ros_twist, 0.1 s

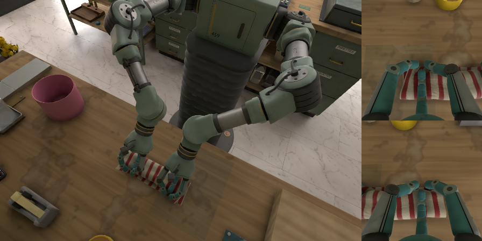R 698 -67 945, 62 0 -78, -39 -87 -31, 15, tips 0 -15 146, 13 8 146, -14 8 148. L 699 86 945, 62 -1 -78, 39 -87 32, 15, tips 0 15 146, 13 -8 146, -14 -8 147. Base. Camera 850 154 1619, -52 -21 -83, -47 88 7

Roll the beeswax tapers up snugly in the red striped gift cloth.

right_twist: {linear: {x: 0.011, y: 0.001, z: 0.011}, angular: {x: 0.03, y: -0.23, z: 0.03}}
right_gripper: {position: 0.023}
right_thumb: {thumb_x: 0.000, thumb_y: 0.000, thumb_z: 0.000}
right_index: {index_x: 0.000, index_y: 0.000, index_z: 0.000}
right_middle: {middle_x: 0.000, middle_y: 0.000, middle_z: 0.000}
left_twist: {linear: {x: 0.008, y: -0.002, z: -0.001}, angular: {x: 0.02, y: -0.33, z: -0.05}}
left_gripper: {position: 0.020}
left_thumb: {thumb_x: 0.000, thumb_y: 0.000, thumb_z: 0.000}
left_index: {index_x: 0.000, index_y: 0.000, index_z: 0.000}
left_middle: {middle_x: 0.000, middle_y: 0.000, middle_z: 0.000}
cmd_vel: {linear: {x: 0.000, y: 0.000}, angular: {z: 0.00}}
